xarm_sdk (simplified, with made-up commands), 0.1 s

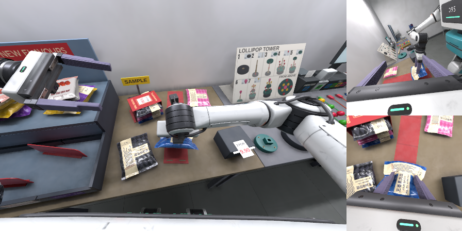R 414 -10 842, 40 0 -92, 2 -100 0, 70. L 417 203 1097, 12 -97 -23, -96 -6 -27, 128. Base. Camera 148 1 1283, 65 1 -76, 1 -100 0
right.set_servo_cartesian([414.4, -9.7, 842.0, 179.7, -23.5, 1.0])
right.set_gripper_position(466)
left.set_servo_cartesian([416.8, 203.1, 1096.7, -130.2, -69.5, -134.4])
left.set_gripper_position(850)
base.move(0.0, 0.0, 0.0)

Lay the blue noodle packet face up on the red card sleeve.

right.set_servo_cartesian([413.1, -7.7, 823.0, 179.8, -23.7, 0.9])
right.set_gripper_position(464)
left.set_servo_cartesian([416.7, 202.9, 1096.7, -130.1, -69.6, -134.4])
